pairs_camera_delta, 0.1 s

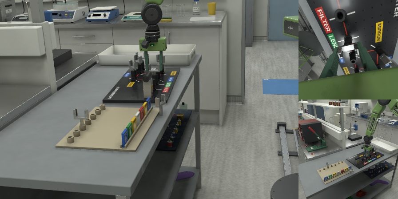R 23 -128 1834, 5 95 32, -98 0 18, 47. Base. Camera 546, -6 -95 -32

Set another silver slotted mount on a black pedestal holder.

position x=+0 y=+3 z=+1 grip=-8 | base forward=+0 left=+0 turn_left=+0.0
